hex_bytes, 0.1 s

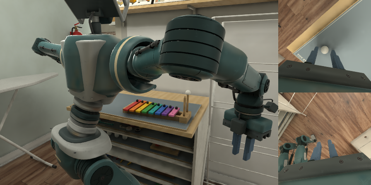R 291 334 481, 0 100 0, 49 0 -87, 23. L -379 420 1289, 0 100 0, 98 0 20, 42. Base. Camera 460, -1 29 96, 100 2 0

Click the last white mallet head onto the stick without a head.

800800800800800800CB07FF7FD8348008008009EF800800800
